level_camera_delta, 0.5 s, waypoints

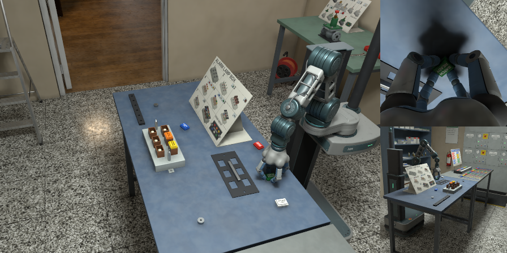R 381 1026 1034, 0 100 0, 19 0 -98, 29, tips 0 -24 158, 30 0 158, 0 24 158, -30 0 158. Base. Camera 1045, 2 60 80, 100 -3 0

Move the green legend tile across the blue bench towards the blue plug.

R480482475500500500484t500504498i488500496m500492496r512500496 B500500500
